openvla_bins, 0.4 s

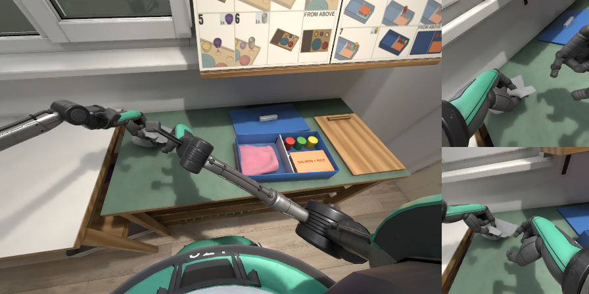R -176 -13 521, -68 31 66, 19 -80 57, 22, tips 15 21 124, 16 73 125, 6 43 74, -10 40 66, -21 39 59. L -269 -41 577, 25 63 74, -27 78 -57, 0, tips 16 -41 123, 18 -55 125, 6 -45 62, -10 -43 55, -22 -42 51. Base. Head -8 49. Camera 567, 1 -59 -81

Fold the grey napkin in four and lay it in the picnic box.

120 124 133 129 122 136 59 128 128 128 128 128 128 128 128 128 128 128 128 128 128 128 128 138 119 123 135 116 0 127 130 129 128 126 129 128 128 128 128 128 128 128 128 128 128 128 128 128 128
